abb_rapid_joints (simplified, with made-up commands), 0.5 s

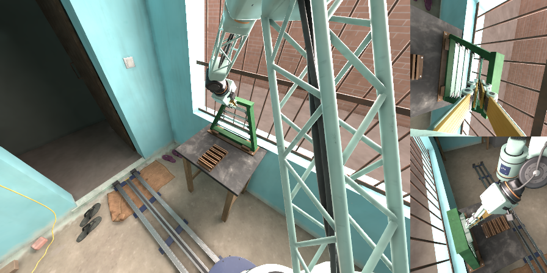R joints -23 35 105 -77 35 28, 920 169 375, 61 -36 -71, 61 -36 70, 4. Torso joints 153. Base. Camera 62 224 848, 73 12 -68, 17 -99 0
MoveAbsJ [-22.9,34.9,105.5,-77.1,35.3,28.0], v10, fine, tool0;
g_MoveTo 3.9;
Set_torso [152.7];
Set_base [0.0,0.0,0.0];

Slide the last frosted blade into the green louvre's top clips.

MoveAbsJ [-22.3,36.0,105.1,-79.1,34.8,29.7], v40, fine, tool0;
g_MoveTo 0.0;
Set_base [0.1,0.1,0.0];
